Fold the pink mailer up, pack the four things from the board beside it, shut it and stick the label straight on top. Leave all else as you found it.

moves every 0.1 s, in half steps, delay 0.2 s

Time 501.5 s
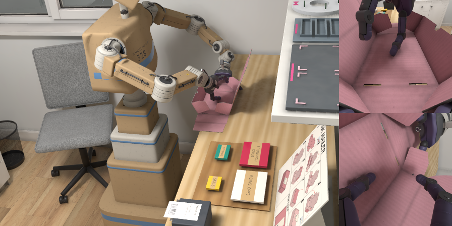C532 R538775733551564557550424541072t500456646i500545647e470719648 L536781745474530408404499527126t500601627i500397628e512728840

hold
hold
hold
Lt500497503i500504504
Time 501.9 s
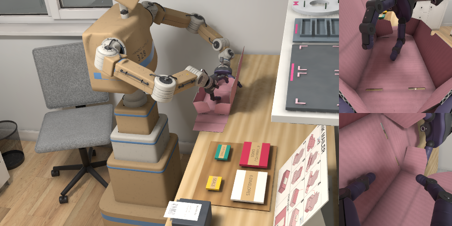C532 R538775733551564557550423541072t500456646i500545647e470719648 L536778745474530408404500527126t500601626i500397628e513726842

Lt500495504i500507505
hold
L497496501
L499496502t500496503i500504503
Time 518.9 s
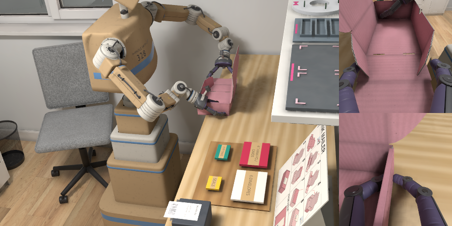C532 R534782690583554484481501402002t500483644i500501645e455738644 L539779764478546414403500525122t500570646i500432647e511717853

R498518499 L497496496503500499500t500490500i500512500
Ri500491495 L497498496t500490500i500512500
Lt500492500i500511500
L497496496t500493500i500505500
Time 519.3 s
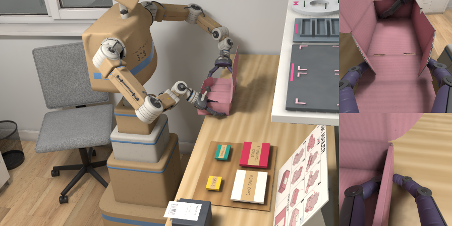C532 R534783691582555485481502402002t500482645i500501645e453740644 L539779763478547414403500524099t500561646i500446647e512716853

L495496496503500499500t500493500i500505500
L496496494t500492500i500503500
R499516497495502493500 Lt500499500i500502500
L497496496i500506500
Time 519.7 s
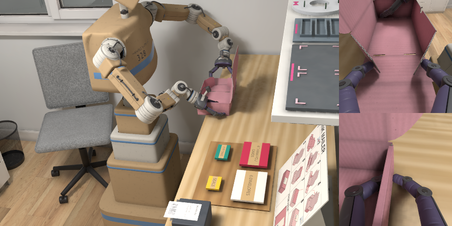C532 R534783691582556485481502402002t500482645i500501645e452740644 L539779763478548415403500525083t500552646i500453647e512716853

L497496496t500500501i500508500
L497496496503500499500t500497500i500511499
Lt500493499i500510499
Lt500492499i500509499
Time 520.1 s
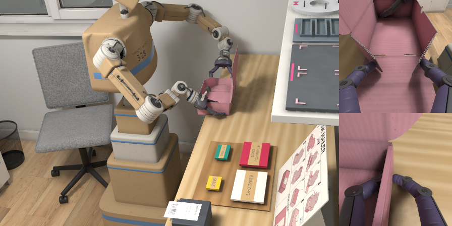C532 R533783691582555485480502402002t500482645i500501645e453740644 L539779762478548415403500524076t500551647i500458647e512716853

Lt500493500i500508500
Lt500496500i500505500
Lt500499500i500501500
Lt500501500i500498500
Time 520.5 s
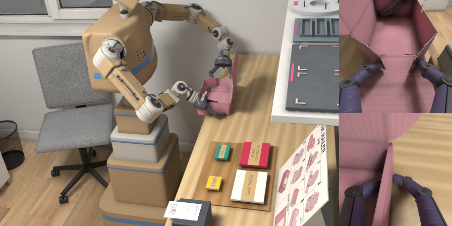C532 R533783691582555485480502402002t500482645i500501645e453740644 L539778762479549415403500525059t500544646i500468646e512715853

Li500497500
R500516500t500512496i500483491 L494498488t500502500
R503514504t500516493i500477486 L492500470503502499500i500498501
R504512506t500517493 L487500449i500498501
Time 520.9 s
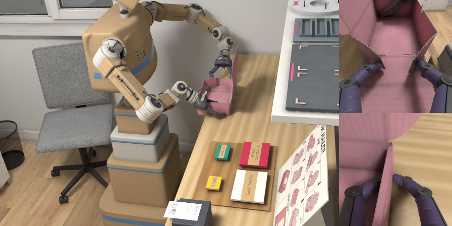C532 R533783690582556484480502402002t500482645i500501645e453740644 L539778762479549415403500524061t500544646i500467646e512715853

R503512508i500476485 L482500436t500501500
R505510507 L478502427t500499500i500491500
R505510504 L476502417
L474504412t500499500
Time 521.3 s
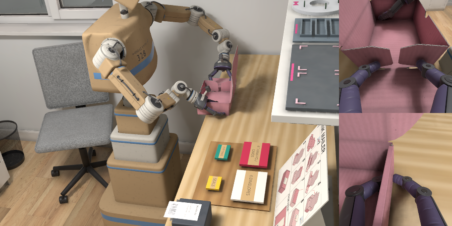C532 R533783691582555485481502402000t500483645i500500645e453740645 L537779752478550416403500526064t500546646i500465647e514717847

L475506414
L487500458t500501500
L506492525e500488518
L521486581e494474555
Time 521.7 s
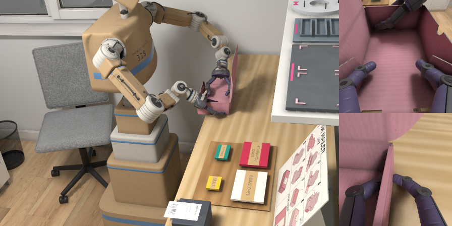C532 R534783692582555485481502402000t500483645i500500645e454740645 L532780734477550416403500526070t500544646i500457646e516722836

L528482607e487470567
L529480614
L528480611
L519486580i500498500
